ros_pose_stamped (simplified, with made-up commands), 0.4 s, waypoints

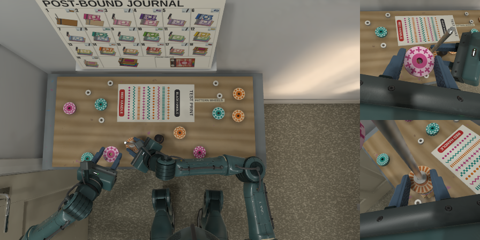R 449 215 180, 38 61 -70, 84 -54 -1, 37. L 416 276 275, 68 -24 -69, -33 -94 0, 51. Base. Camera 411 47 1185, 13 -1 -99, -1 -100 1
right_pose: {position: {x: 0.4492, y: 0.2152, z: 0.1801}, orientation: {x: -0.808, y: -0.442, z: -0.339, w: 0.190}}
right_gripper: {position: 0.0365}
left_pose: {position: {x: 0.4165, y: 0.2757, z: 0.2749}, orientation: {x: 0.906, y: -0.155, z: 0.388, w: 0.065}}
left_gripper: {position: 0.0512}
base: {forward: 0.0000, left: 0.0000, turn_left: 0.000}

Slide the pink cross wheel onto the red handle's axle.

right_pose: {position: {x: 0.4338, y: 0.1588, z: 0.1817}, orientation: {x: -0.820, y: -0.420, z: -0.344, w: 0.181}}
left_pose: {position: {x: 0.4112, y: 0.2412, z: 0.3306}, orientation: {x: 0.900, y: -0.192, z: 0.382, w: 0.085}}
left_gripper: {position: 0.0417}
